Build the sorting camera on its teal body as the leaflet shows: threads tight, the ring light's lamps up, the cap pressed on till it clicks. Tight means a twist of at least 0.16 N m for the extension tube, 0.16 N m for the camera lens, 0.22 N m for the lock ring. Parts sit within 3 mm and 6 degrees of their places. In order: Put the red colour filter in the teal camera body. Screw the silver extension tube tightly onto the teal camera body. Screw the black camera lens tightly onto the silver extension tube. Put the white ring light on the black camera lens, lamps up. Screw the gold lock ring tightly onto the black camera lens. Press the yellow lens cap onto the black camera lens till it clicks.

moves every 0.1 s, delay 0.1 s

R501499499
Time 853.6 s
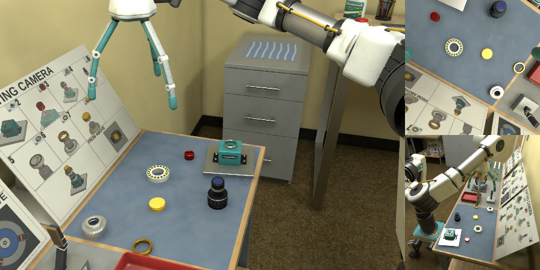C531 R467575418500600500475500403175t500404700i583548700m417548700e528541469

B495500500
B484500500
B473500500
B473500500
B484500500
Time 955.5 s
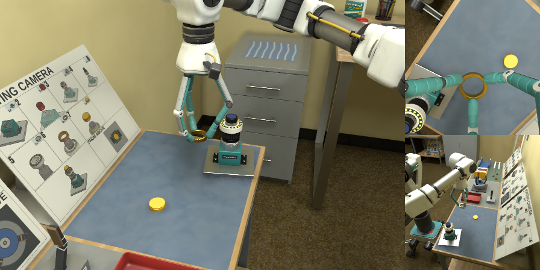C531 R497600419499600499401499512033t500478699i520512699m480512699e557550483

R540499562501481499500e569508525
R534499552501482499500
R529500542501484500500
R520502528501487500500
R513504517501491500500
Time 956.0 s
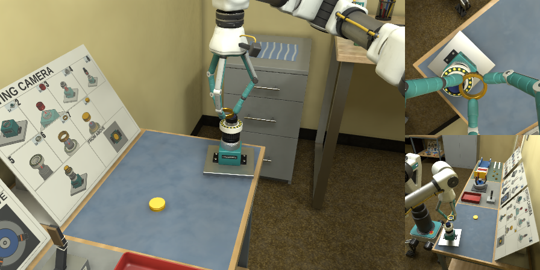C531 R513600444499600499401499486033t500478699i520512699m480512699e583553493

R506504508
hold
hold
hold
R501500498
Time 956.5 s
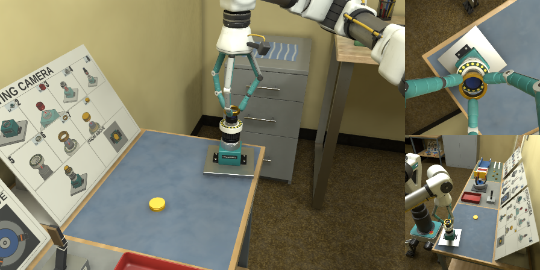C531 R516602449499600500402499478033t500478699i520512699m480512699e589554494

R501503498
R501505498
R501505498
R501505498
R501504498
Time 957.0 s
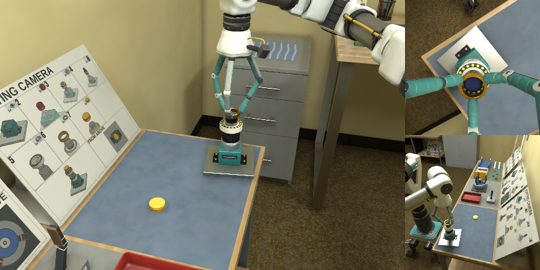C531 R516604449499600500402499478033t500478699i520512699m480512699e589555494

R500505499t500512497i482491494
R500505499
R500507499
R501508498
R501507498
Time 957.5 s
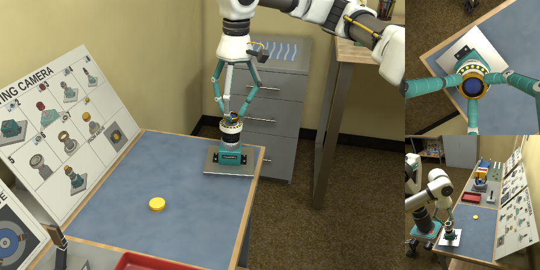C531 R516607449499600500402499478033t500478699i520512699m480512699e589556494

R501506498
R501504499
R501503499
hold
hold
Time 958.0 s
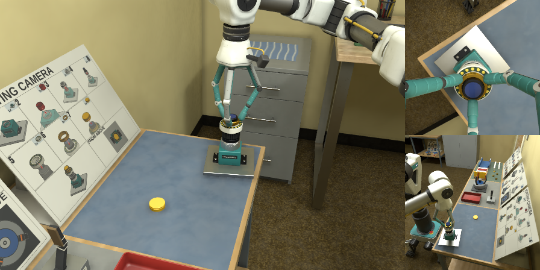C531 R516609449499600500402499478033t500478699i520512699m480512699e590557494

R500501499500513500500
R500501499500528499500i483489494
R500500499500549499500
R501500498500564499500e503499501
R501500498500574500500
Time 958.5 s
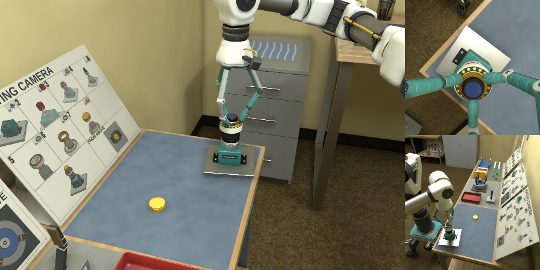C531 R516609449500600500401500511033t500478699i521511699m480513699e590557494

R501500498500579500500
R501501498500580500500i482491494m516488494
R501501499499581500500e504499500
R501501499500580500500
R501500499500581500500
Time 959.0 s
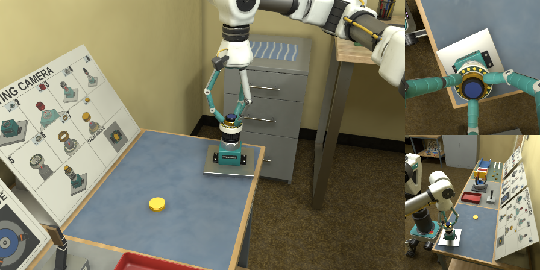C531 R516609449500600500462500593033t500478699i521511699m480512699e590556494

R501500499500580500500
R501500499500581500500e503498500
R501501499499580500500
R501501499499581499500
R501501499499580499500
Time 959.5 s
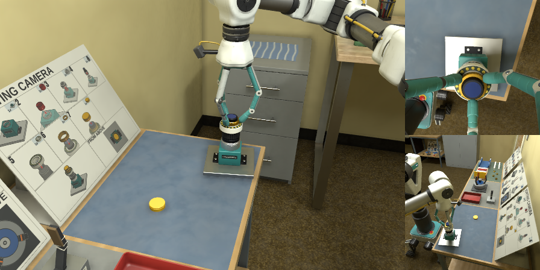C531 R516609449499600500566501576033t500477699i521511699m480512699e590555494

R501501499500580499500
R501500499500580499500e502499500
R501500499500581500500
R501500499500581500500
R501501499500581500500
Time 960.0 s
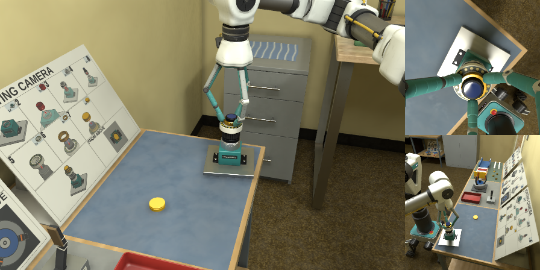C531 R516609449499600499597500475033t500477699i520511699m480512699e590555494

R501501499500580499500e501499500
R501501499499580499500
R501500499499580499500
R501500499499581500500
R501501499500581500500e503498500
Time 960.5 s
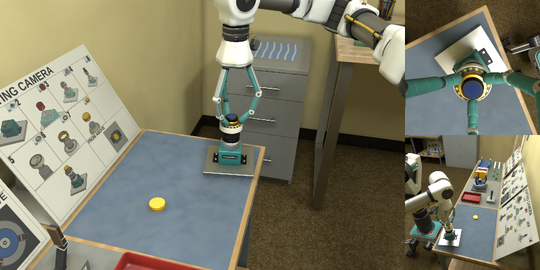C531 R516609449500600499522499402033t500477699i520511699m480512699e590555494

R501501498500579500500
R501500499500569499500
R501501499499556499500t500509498i486494496m512491496
R501501499500536499500t500503499i495498499m504497499
R501501499500520500500t500499500i501500500m499500500
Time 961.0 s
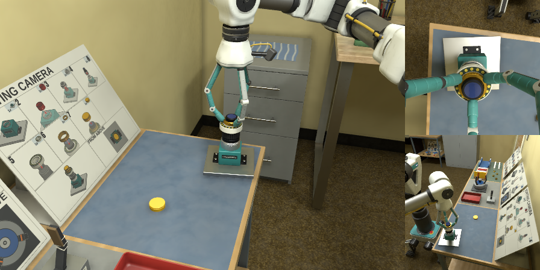C531 R516609449500600499433499426033t500477699i520511699m480512699e591554494

Rt500499500i501501500m499501500
Rt500498500i501501500m499501500
Rt500498500i502501500m498501500
Rt500495500i504502500m496502500
Ri504502500
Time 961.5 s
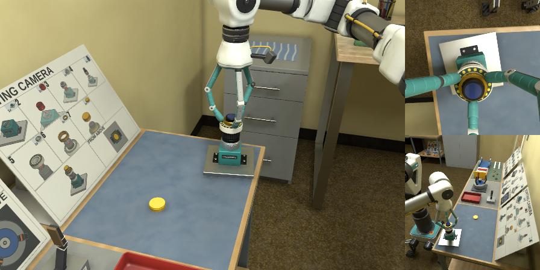C531 R516610449500600500425499434040t500474699i523513699m477514699e591554494

R501498498t500497500i502502500
hold
Rt500499500m499500500
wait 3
R500498499500486500500
R500498499500471500500
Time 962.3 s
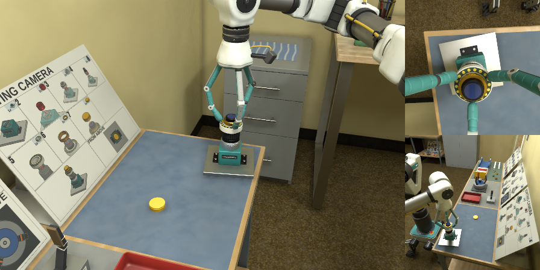C531 R516610449500600500425499434048t500470699i526515699m474515699e591554494

R500497499500451500500
R501497498500437500500e501500500
R501497498500427501500
R501498498501423501500
R501499499501421501500
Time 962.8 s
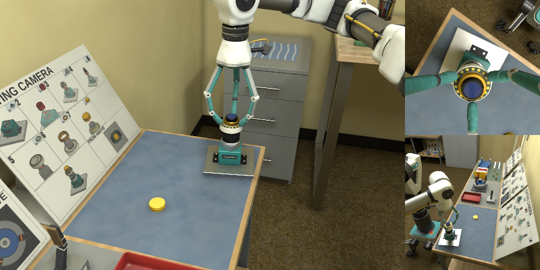C531 R516609449500600499489499401048t500470699i526515699m474515699e590554494

R501499499501421500500e503501501
R500499499500421500500
R500499498500421500500
R500499498500421501500
R501499498500421501500
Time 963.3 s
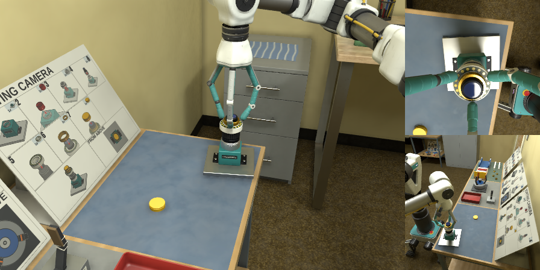C531 R516609449500600499584500445048t500470699i526515699m474515699e590555494

R501499499501421501500e503499500
R501498499501421501500
R501498499501421501500
R501498499500421500500
R501499499500421500500
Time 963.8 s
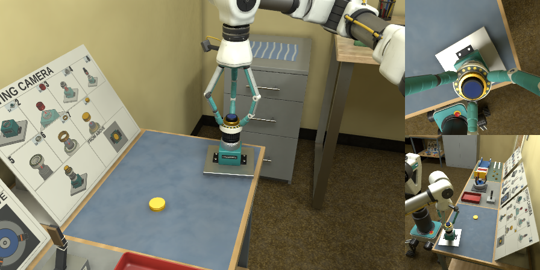C531 R516609449499600500587501549048t500470699i526515699m474515699e590555494

R500499499500421500500
R501499498500421500500e501500500
R501499498500421501500
R501498499500421501500
R501499499500423501500t500502500i498499500m502499500
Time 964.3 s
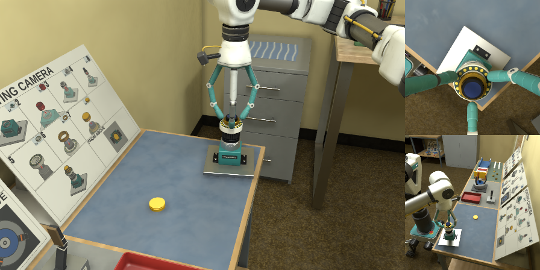C531 R516609449500600499496501600048t500470699i526515699m474515699e590556494

R501499499501432500500t500504500i496498500m504498500
R500499499501445500500t500504500
R500498498501464500500t500504500i496498500m504498500
Rt500504500i496498500m504498500
R501499499500493500500t500504500i496498500m504498500
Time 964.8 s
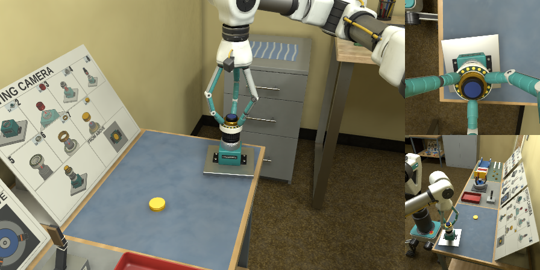C531 R516609449500600500425500566038t500475699i522513699m478513699e590557494

R501499499500501500500t500501500i499498500m501499500
R501499499500513500500t500505498i493494497m508496497
R501499499500528500500t500511497i486490495m514492495e503497500
R501499498500548500500t500514496i482489494m517490494
R501498498500563500500i482491494
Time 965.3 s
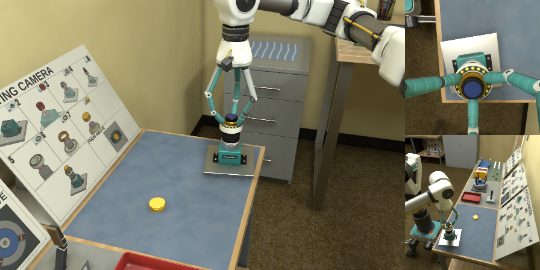C531 R516609449500600500435500576034t500476699i521511699m481512699e590557494

R501498498500573500500
R500499499500577500500m515489495
R500499499500579500500i482492494e505498501
R500499499500580500500
R501498499500580500500
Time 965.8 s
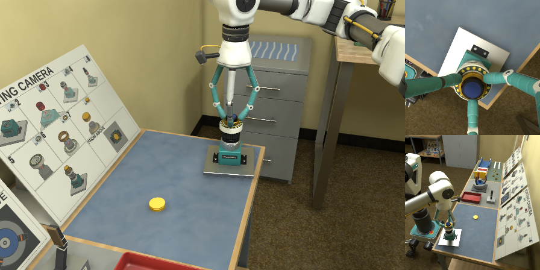C531 R516609449500600500530500595033t500477699i520512699m480512699e590556494

R501499499500579500500
R501499499500579500500
R501499499500579500500e502500500
R501499499500580500500
R501498499500580500500
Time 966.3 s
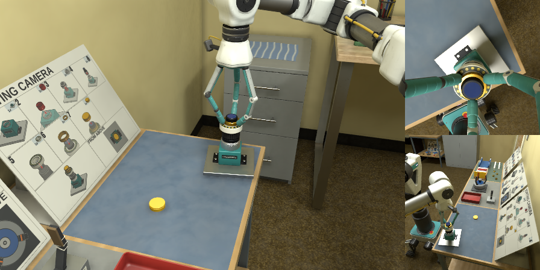C531 R516609449500600500599500517033t500477699i520512699m480512699e590556494

R501498499500579500500e502499500
R501499499500579500500
R501499499500579500500
R501499498499579500500e503498500
R501499498499579500500
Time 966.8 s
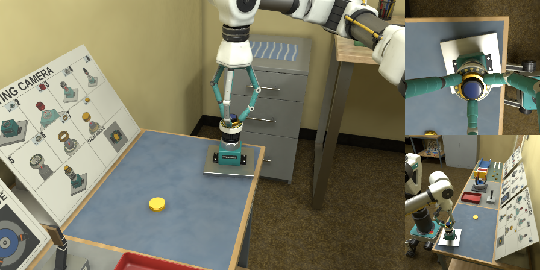C531 R516609449499600500560500420033t500477699i520512699m480512699e590555494

R501499499499580500500
R501499499500580499500
R501499499500578499500e501499500
R501499498500568499500
R501498498500555500500t500509497i487493496m513492496
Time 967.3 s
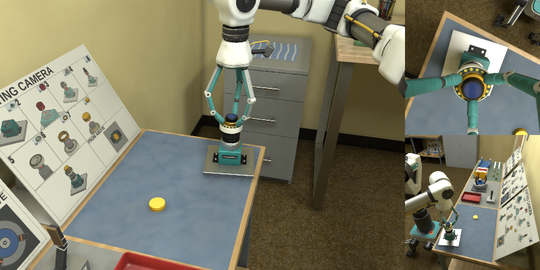C531 R516610449500600500456500410033t500477699i520512699m480512699e590555494

R501498498500535500500t500503499i496498499m504497499
R501498499500519500500t500499500i501500500m499500500
Rt500499500i501501500m499501500
R501499499t500498500i501501500m498501500
Rt500498500i502501500
